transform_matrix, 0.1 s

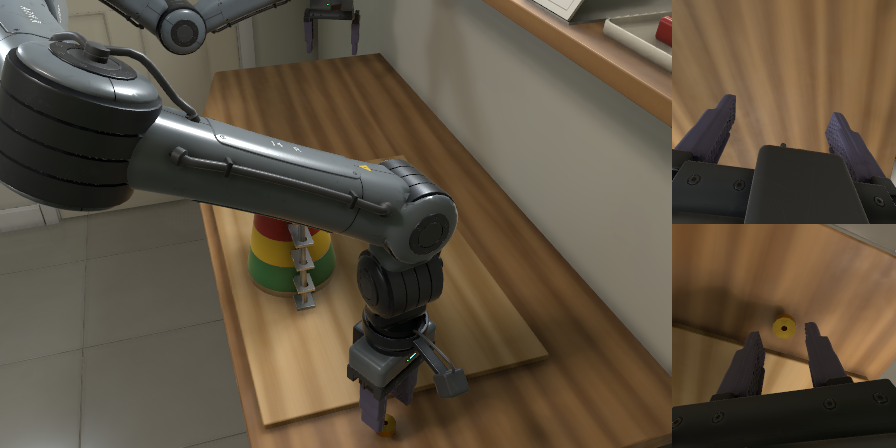R 378 -575 51, 0 0 -100, -89 -46 0, 42. L 616 336 119, 0 0 -100, 91 -42 0, 94. Base. Camera 172 -986 673, 26 75 -61, 95 -32 0
right matrix: 0.461 -0.887 -0.001 0.378 -0.887 -0.461 0.002 -0.575 -0.003 0.000 -1.000 0.051; gripper: 0.042
left matrix: 0.423 0.906 0.001 0.616 0.906 -0.423 0.002 0.336 0.002 0.000 -1.000 0.119; gripper: 0.094
base: 0.000 0.000 0.000

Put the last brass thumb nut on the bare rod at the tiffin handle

right matrix: 0.459 -0.888 -0.001 0.378 -0.888 -0.459 0.001 -0.574 -0.001 0.000 -1.000 0.045
